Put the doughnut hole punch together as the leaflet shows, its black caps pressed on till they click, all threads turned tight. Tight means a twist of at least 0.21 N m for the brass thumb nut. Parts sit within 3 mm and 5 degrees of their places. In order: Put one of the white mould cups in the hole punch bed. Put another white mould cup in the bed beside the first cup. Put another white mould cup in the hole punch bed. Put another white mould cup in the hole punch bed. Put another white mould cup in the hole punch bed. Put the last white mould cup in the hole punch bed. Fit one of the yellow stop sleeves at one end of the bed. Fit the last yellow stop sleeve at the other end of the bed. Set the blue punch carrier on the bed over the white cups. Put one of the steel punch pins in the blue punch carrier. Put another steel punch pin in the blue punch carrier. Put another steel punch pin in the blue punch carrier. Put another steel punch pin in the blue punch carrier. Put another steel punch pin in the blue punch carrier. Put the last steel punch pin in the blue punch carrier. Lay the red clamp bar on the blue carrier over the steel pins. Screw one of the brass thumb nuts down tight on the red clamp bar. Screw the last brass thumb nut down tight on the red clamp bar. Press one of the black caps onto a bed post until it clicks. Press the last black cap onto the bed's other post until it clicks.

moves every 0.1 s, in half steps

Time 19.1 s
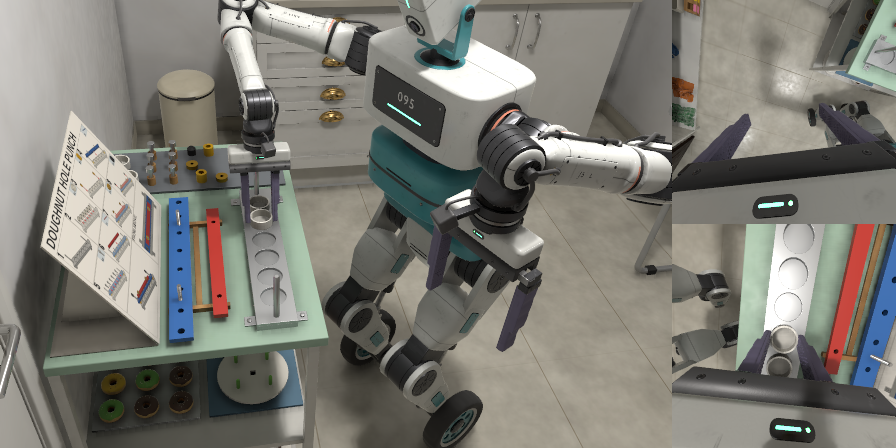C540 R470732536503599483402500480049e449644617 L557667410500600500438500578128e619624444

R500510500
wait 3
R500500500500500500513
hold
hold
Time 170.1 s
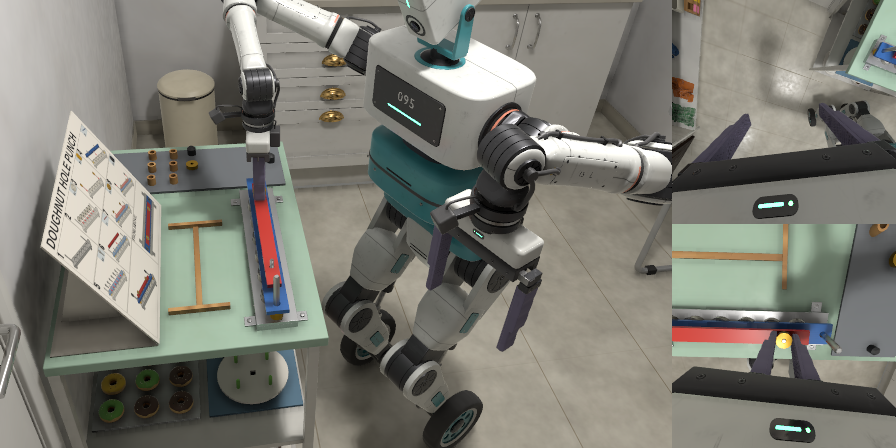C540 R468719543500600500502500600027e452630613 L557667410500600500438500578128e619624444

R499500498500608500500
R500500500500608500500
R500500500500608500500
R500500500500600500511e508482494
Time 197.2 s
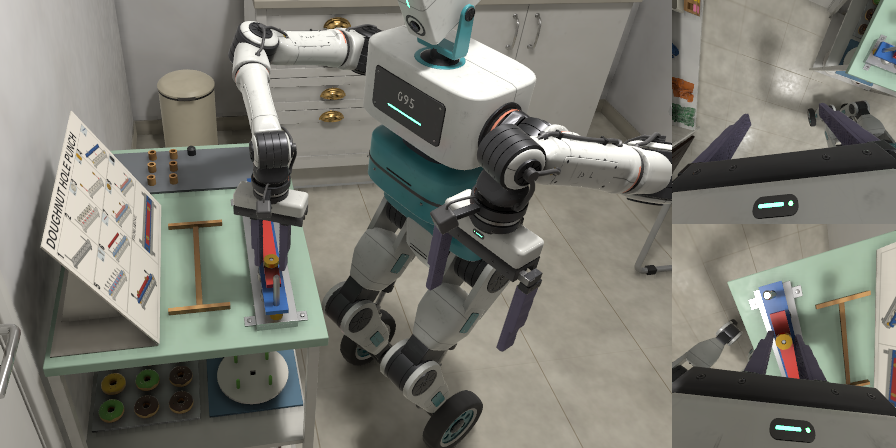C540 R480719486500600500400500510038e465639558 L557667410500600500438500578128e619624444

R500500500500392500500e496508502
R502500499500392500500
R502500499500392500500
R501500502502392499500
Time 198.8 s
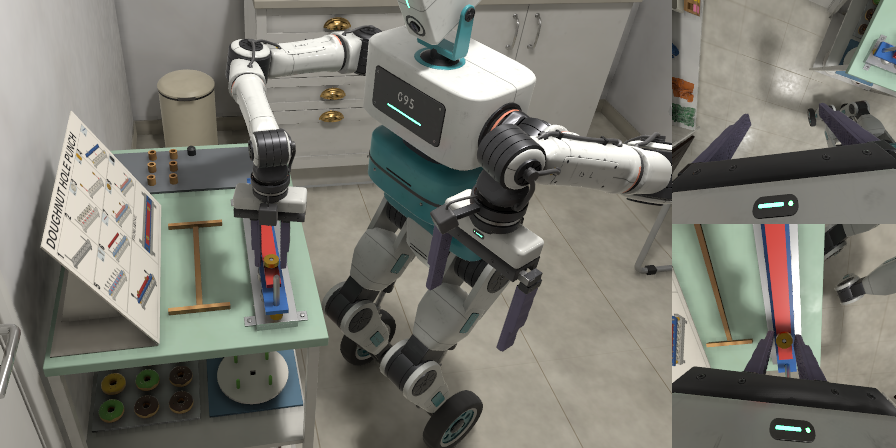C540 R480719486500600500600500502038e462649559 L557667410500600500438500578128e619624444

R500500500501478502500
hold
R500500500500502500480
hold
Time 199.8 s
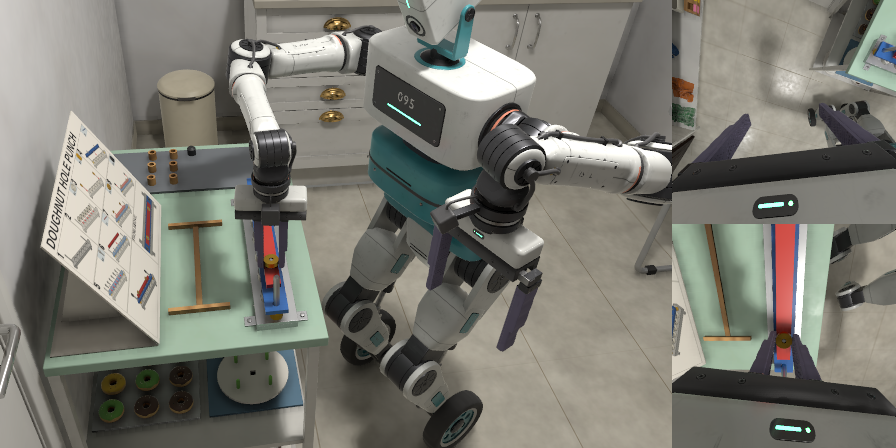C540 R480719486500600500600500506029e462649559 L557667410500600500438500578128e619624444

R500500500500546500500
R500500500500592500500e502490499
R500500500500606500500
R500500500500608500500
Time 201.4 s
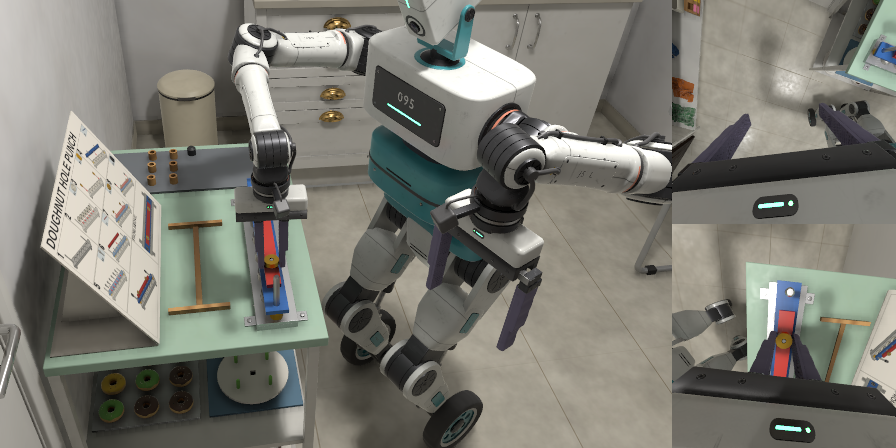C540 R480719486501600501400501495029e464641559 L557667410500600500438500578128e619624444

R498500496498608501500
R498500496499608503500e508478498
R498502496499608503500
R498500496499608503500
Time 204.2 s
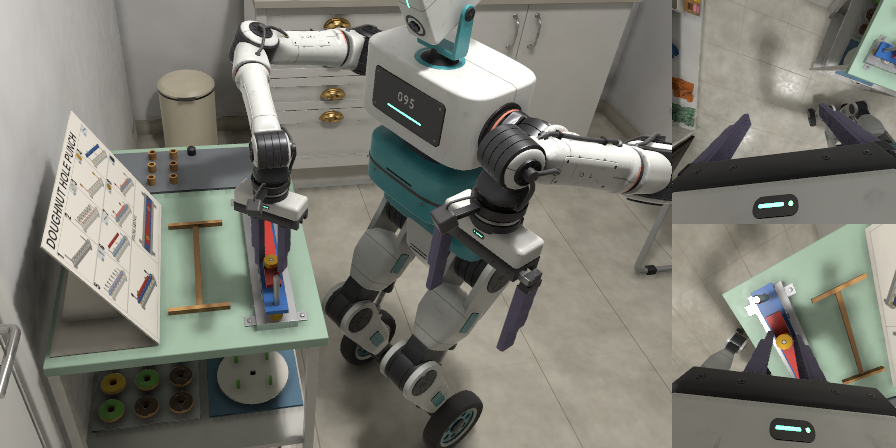C540 R480719486500600500404500528038e465639559 L557667410500600500438500578128e619624444

R500500500500392500500
R500500500500392500500
R502502499500392500500
R500500500500392500500
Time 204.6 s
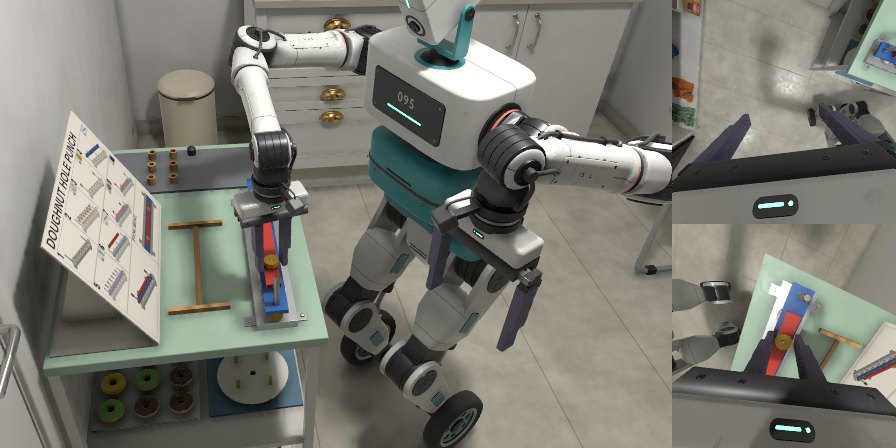C540 R480719486500600500415500448038e464642559 L557667410500600500438500578128e619624444

R501500502500392500500
R501500502500392500500
R501500502500392500500
R500500500500392500500
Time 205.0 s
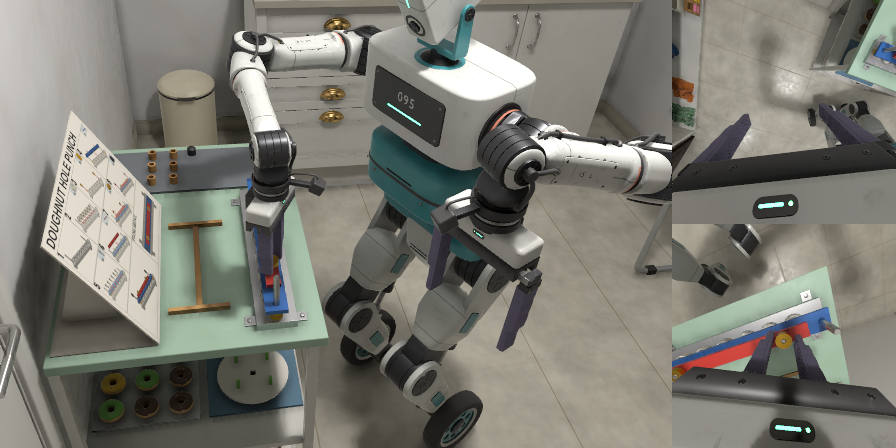C540 R480719486500600500482500402038e463645559 L557667410500600500438500578128e619624444

R502500499502392499500e501506497
R500500500501392502500
R501500502501392502500
R499500503500392500500
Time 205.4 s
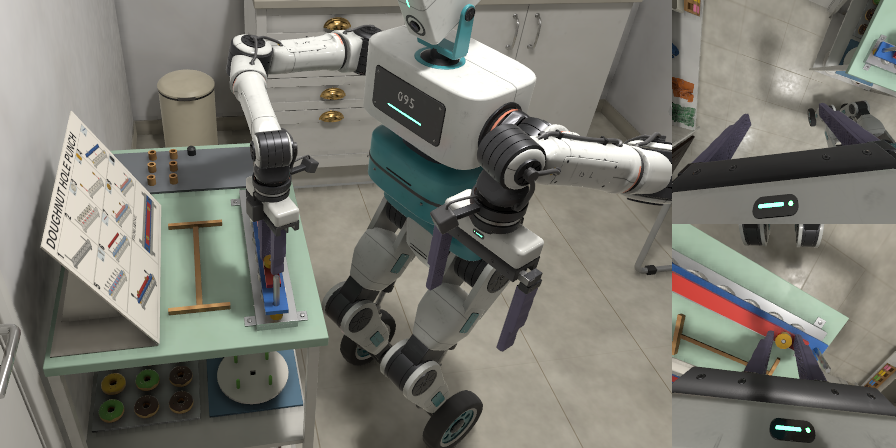C540 R480719486500600500560500420038e463646559 L557667410500600500438500578128e619624444

R498502501500392500500
R498502501500392500500
R500500500502392499500
R500500500500398500500
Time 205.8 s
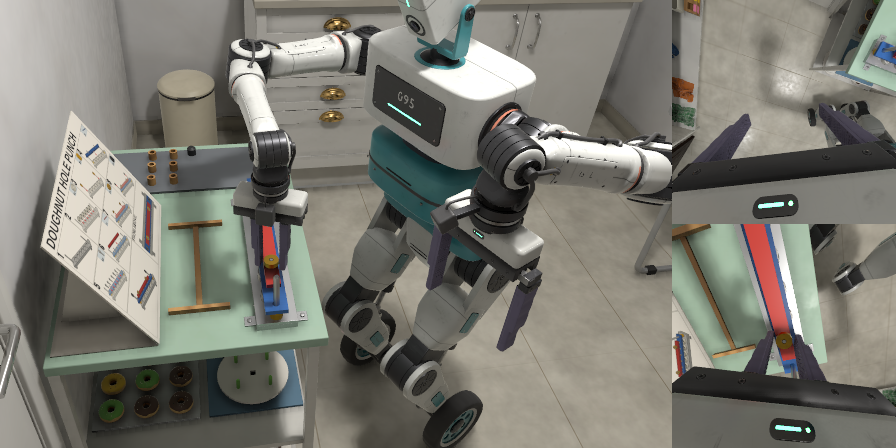C540 R480719486500600500600500491038e462649559 L557667410500600500438500578128e619624444

R500500500500438500500
R498500501501480502500
hold
R500500500500500500480
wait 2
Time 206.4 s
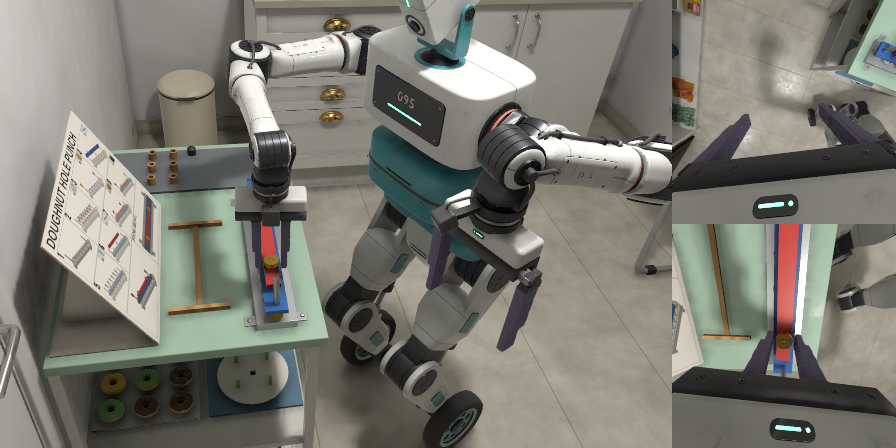C540 R480719486500600500600500509038e462649559 L557667410500600500438500578128e619624444

hold
hold
hold
hold
hold
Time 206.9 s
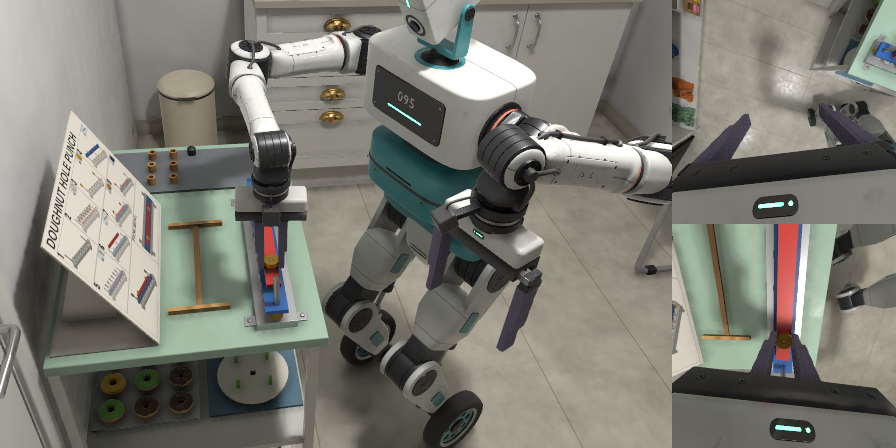C540 R480719486500600500600500509027e462649559 L557667410500600500438500578128e619624444

R500500500500546500500e502490499
R500500500500592500500
R500500500500608500500
R502500499500608500500
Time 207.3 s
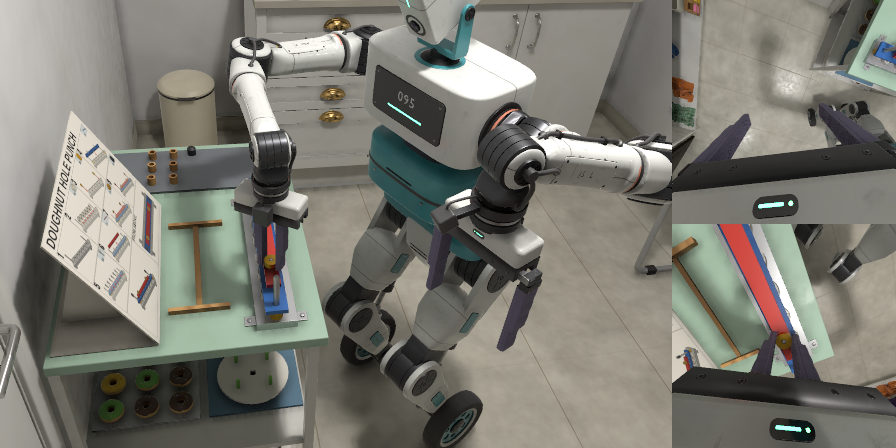C540 R480719486500600500589500455027e462648559 L557667410500600500438500578128e619624444

R502500499500608500500
R502500499500608500500
R502500499500608500500
R502500499500608500500e504482500
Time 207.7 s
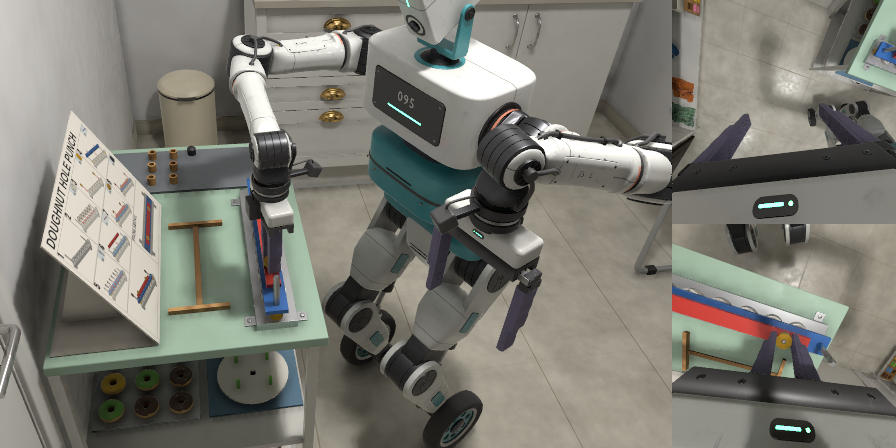C540 R480719486500600500526500404027e463646559 L557667410500600500438500578128e619624444

R501500497500608500500
R501500497500608500500
R499500498500608500500
R499500498500608500500
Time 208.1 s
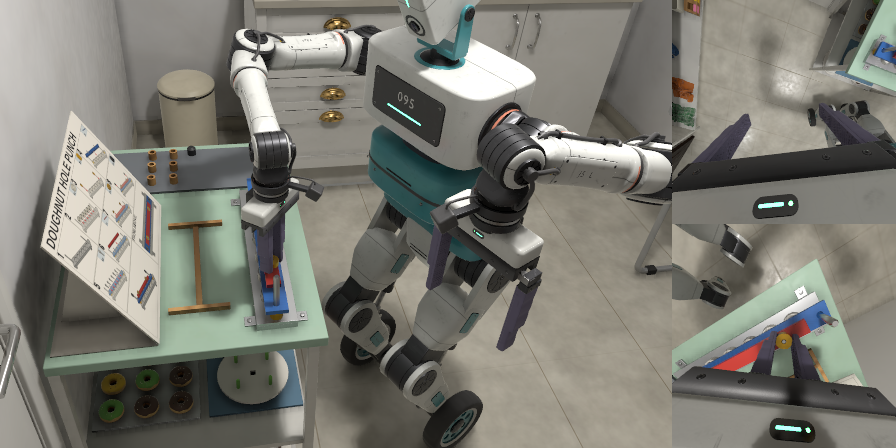C540 R480719486500600500446500416027e463643559 L557667410500600500438500578128e619624444

R499500498500610500500
R499500498500610500500
R499500498501608502500
R499500498501608502500
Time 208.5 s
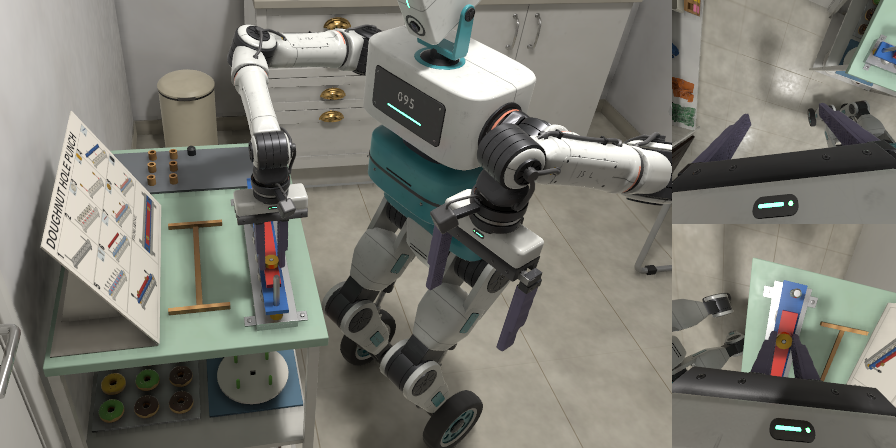C540 R480719486500600500401500483027e464641559 L557667410500600500438500578128e619624444

R499500498500608500500
R499500498498608501500e506480499
R499500498498608501500
R499500498500608500500
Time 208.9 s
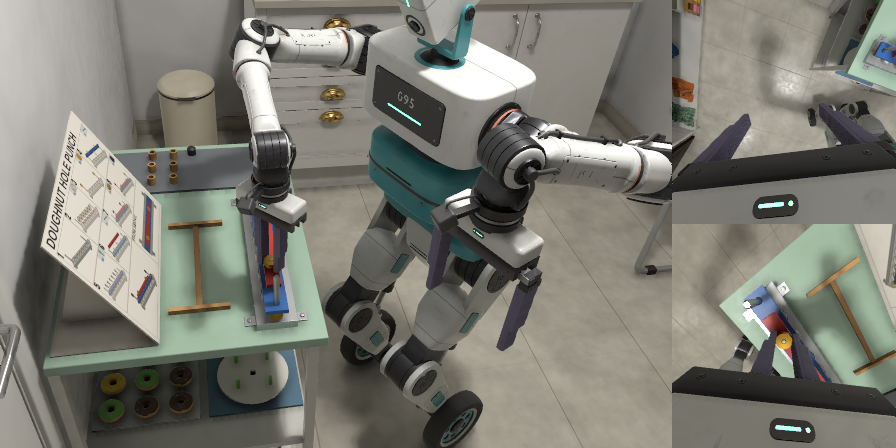C540 R480719486500600500421500562027e465638559 L557667410500600500438500578128e619624444

R499500498500608500500
R499500498499608503500
R499500498501608502500
R499500498500608500500
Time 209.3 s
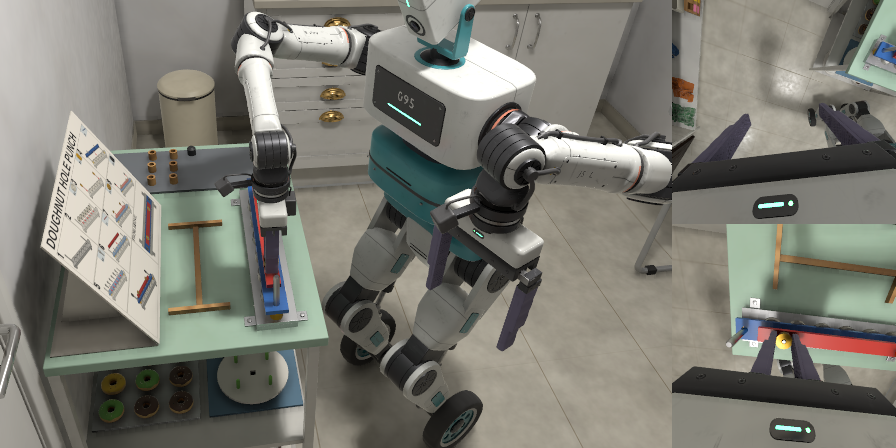C540 R480719486500600500493500600027e467634558 L557667410500600500438500578128e619624444

R499500498500608500500e514478496
R500500500501608502500
R500500500501610502500
R500500500500602500511
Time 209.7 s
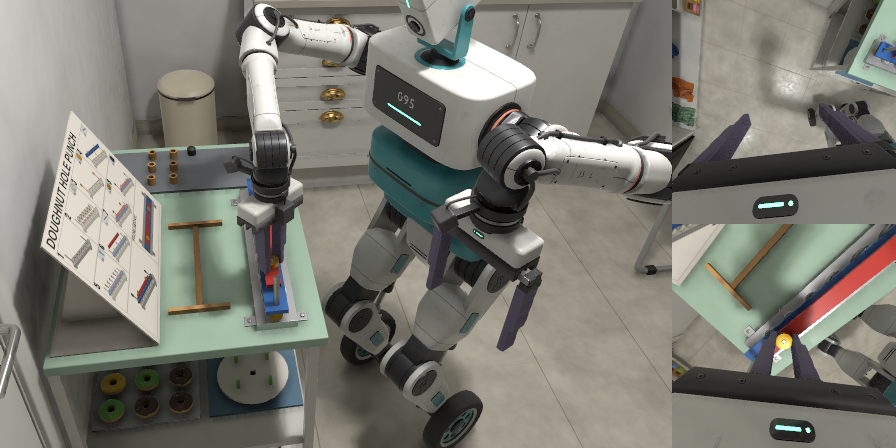C540 R480719486500600500570500572027e470630557 L557667410500600500438500578128e619624444

R500500500500562500500
hold
hold
R500500500500492500500
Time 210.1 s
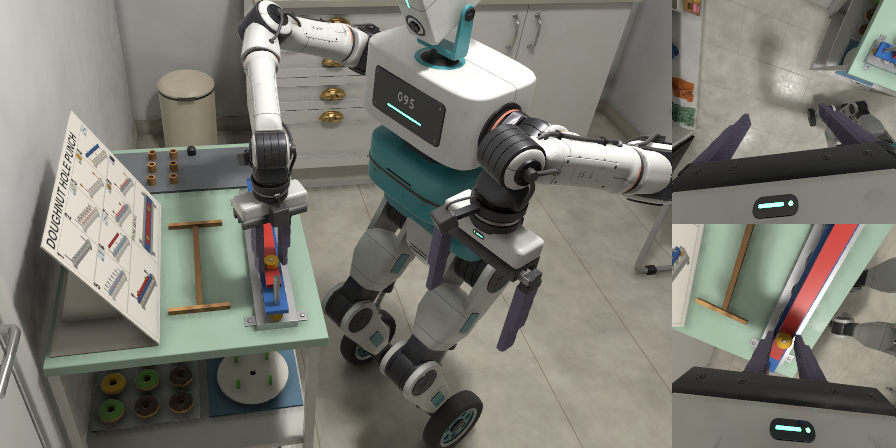C540 R480719486500600500587500550038e471628557 L557667410500600500438500578128e619624444

R500500500500454500500
R498500501500412500500
R497500499500394500500
R499500498500392500500
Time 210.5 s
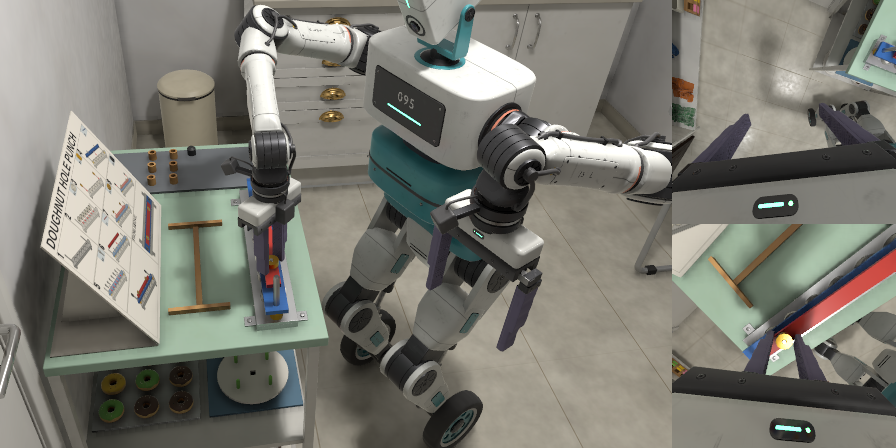C540 R480719486500600500546500589038e469632558 L557667410500600500438500578128e619624444

R499500498500392500500
R500500500500392500500
R500500500500392500500
R500500500500392500500
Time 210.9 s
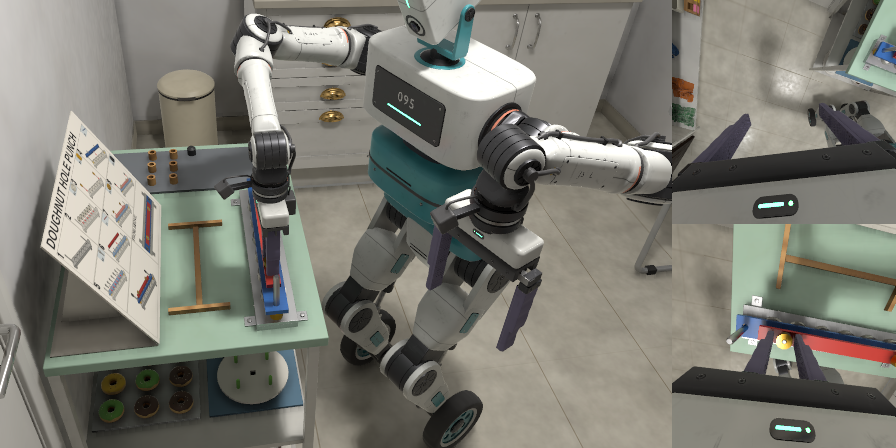C540 R479719486500600500466500594038e466636558 L557667410500600500438500578128e619624444

R502502499500392500500
R502500499500392500500e496508502
R502500499500392500500
R500500500500392500500
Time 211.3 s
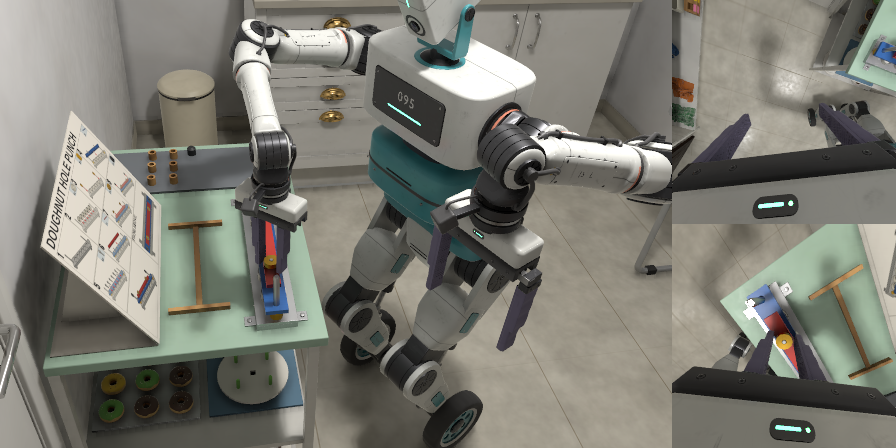C540 R480719486500600500407500538038e465639558 L557667410500600500438500578128e619624444

R500500500500392500500
R500500500500392500500
R502500499500392500500
R500500500500392500500
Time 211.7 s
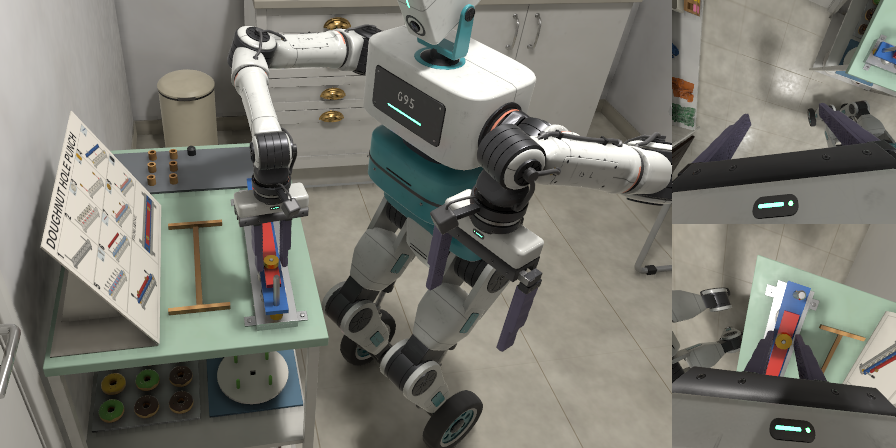C540 R480719486500600500410500456038e464642559 L557667410500600500438500578128e619624444

R501502502500392500500
R501502502502392499500
R500500500502392499500
R502500499500392500500e500502500
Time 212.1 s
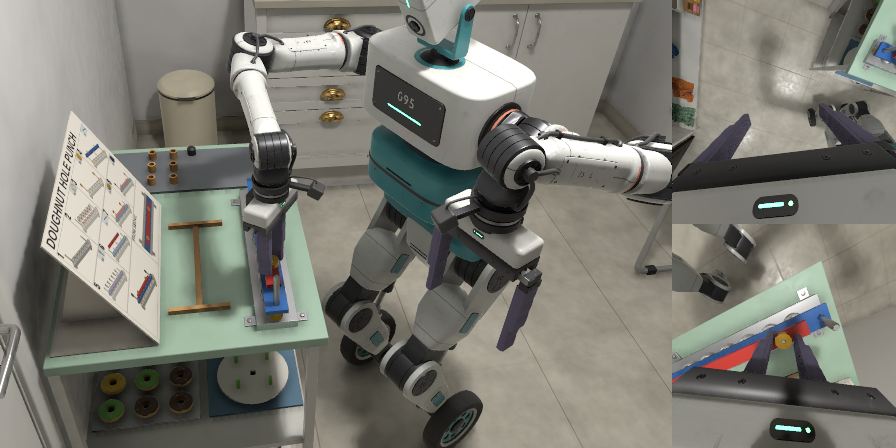C540 R480719486500600500472500404038e463645559 L557667410500600500438500578128e619624444

R500500500500392500500
R499498503500392500500
R499500503500392500500
R500500500500392500500
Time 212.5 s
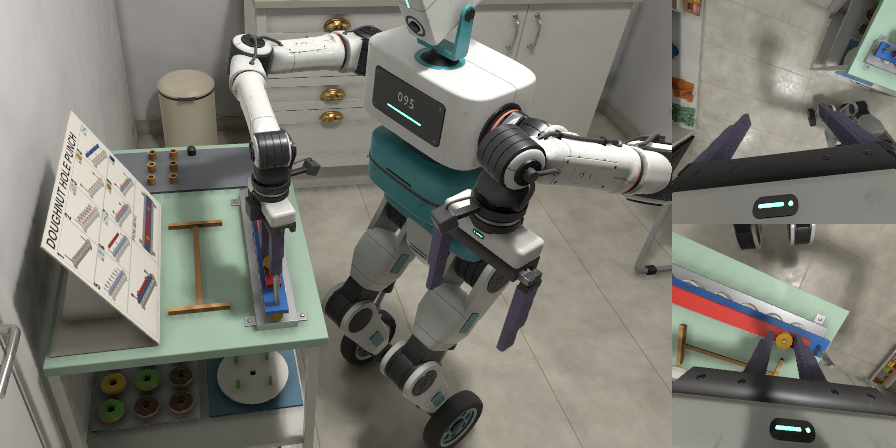C540 R480719486500600500552500415038e462647559 L557667410500600500438500578128e619624444

R500500500502392499500
R498500501501392502500
R500500500500392500500
R500500500500400500500
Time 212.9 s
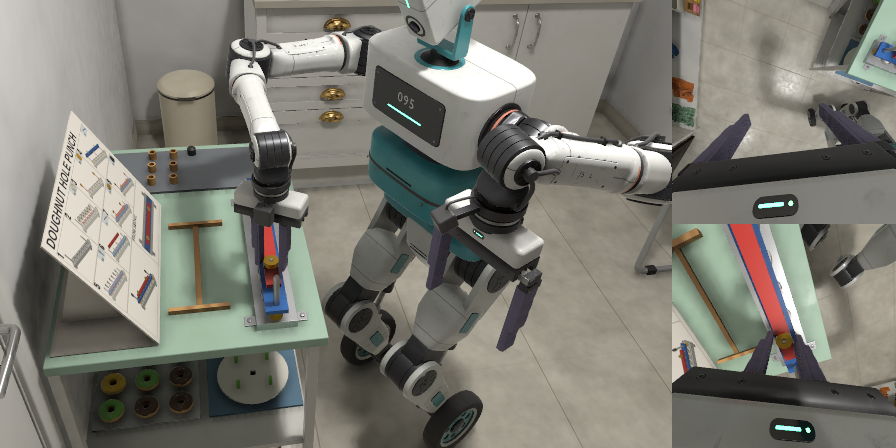C540 R480719486500600500598500481038e462649559 L557667410500600500438500578128e619624444

R500502500500438500500
R500500500500478500500
hold
R500500500500502500480
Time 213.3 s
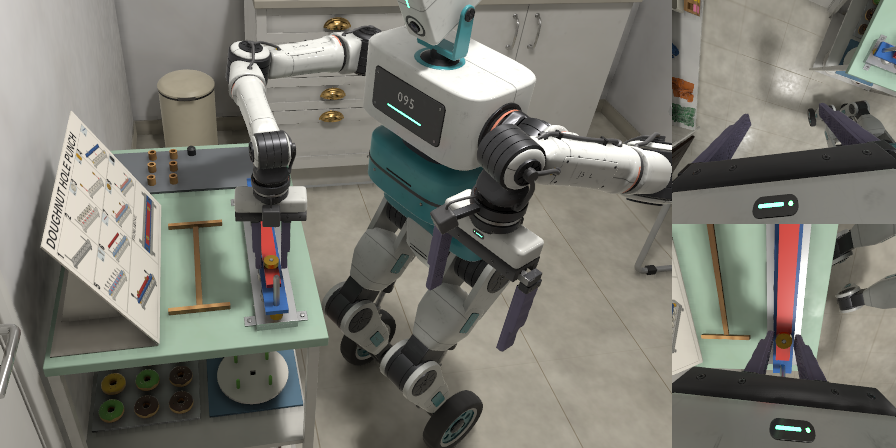C540 R480719486500600500600500510038e462650559 L557667410500600500438500578128e619624444

hold
hold
hold
hold
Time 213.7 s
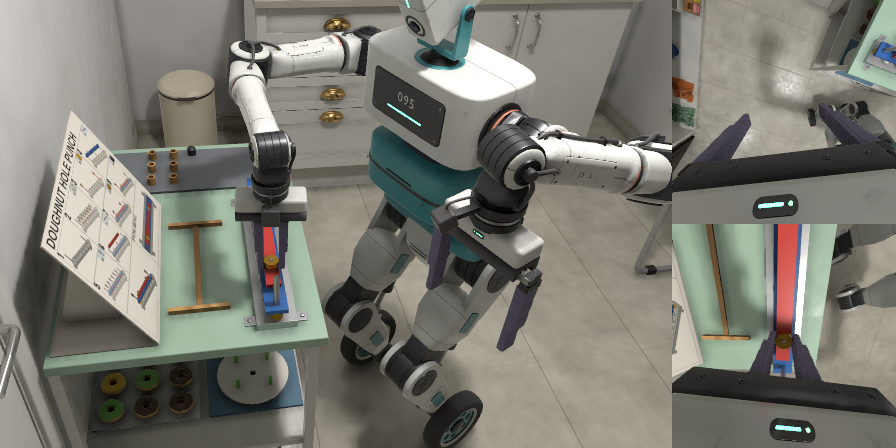C540 R480719486500600500600500509029e462650559 L557667410500600500438500578128e619624444

hold
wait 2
R500500500500546500500
R500500500500592500500e502488499
R500500500500606500500
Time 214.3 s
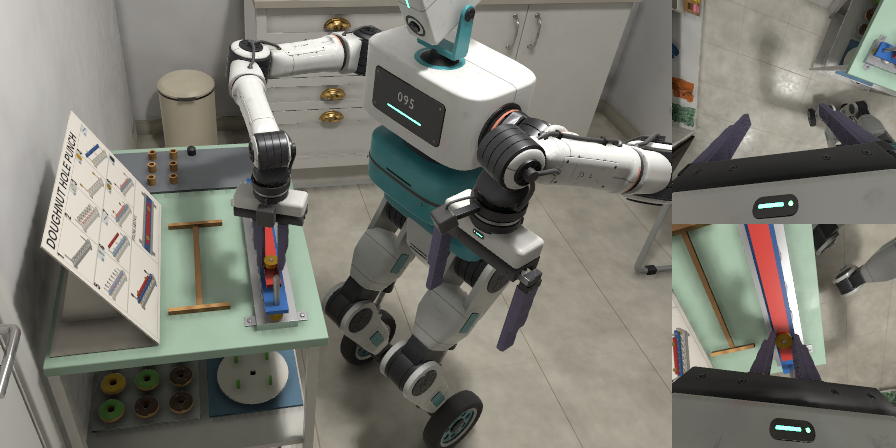C540 R480719486500600500597500474029e462649559 L557667410500600500438500578128e619624444

R500500500500608500500
R502500499500608500500
R502500499500608500500
R502500499500608500500
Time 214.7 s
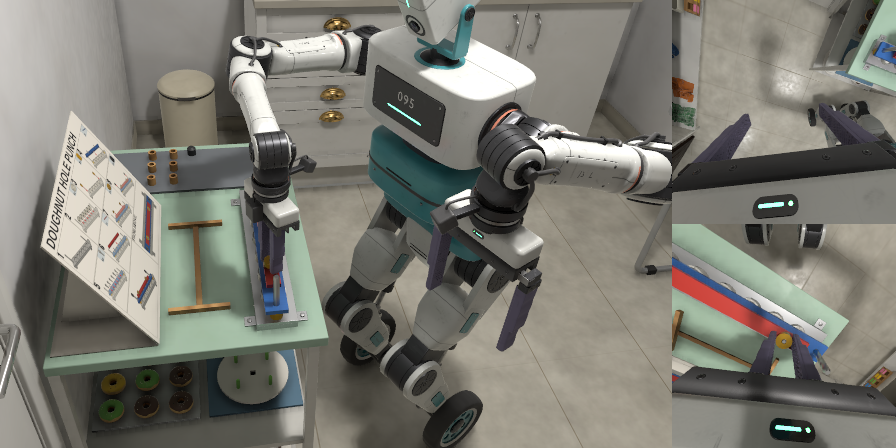C540 R480719486500600500546500411029e462647559 L557667410500600500438500578128e619624444

R502500499500608500500
R502500499500608500500e505484497
R501500497500608500500
R501500497500608500500
